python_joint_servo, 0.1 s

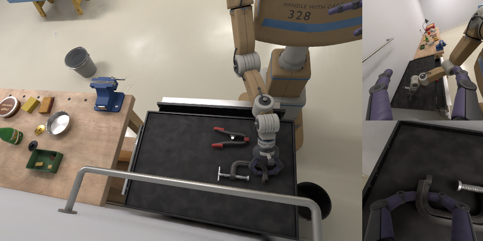R joints 36 -9 -18 59 8 -59 95, 615 -125 109, 61 9 -79, 14 -99 0, 15, tips 0 -18 129, 0 14 130. L joints 131 50 -93 144 -21 -5 -160, 275 7 553, 27 -92 -29, -92 -15 -36, 126, tips 0 75 146, 0 -74 147. Torso joints 649. Camera 806 -251 1029, -39 -25 -89, -17 97 -20
right.servo_j([0.632, -0.149, -0.318, 1.037, 0.133, -1.023, 1.657])
right.gripper.move(0.015)
right.move_thumb(0.000, -0.018, 0.129)
right.move_index(0.000, 0.014, 0.130)
left.servo_j([2.284, 0.877, -1.629, 2.520, -0.370, -0.095, -2.788])
left.gripper.move(0.126)
left.move_thumb(0.000, 0.075, 0.146)
left.move_index(0.000, -0.074, 0.147)
torso.move(0.649)

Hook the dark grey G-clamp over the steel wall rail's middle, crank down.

right.servo_j([0.633, -0.150, -0.317, 1.032, 0.132, -1.020, 1.657])
right.gripper.move(0.000)
right.move_thumb(0.000, -0.010, 0.126)
right.move_index(0.000, 0.001, 0.123)
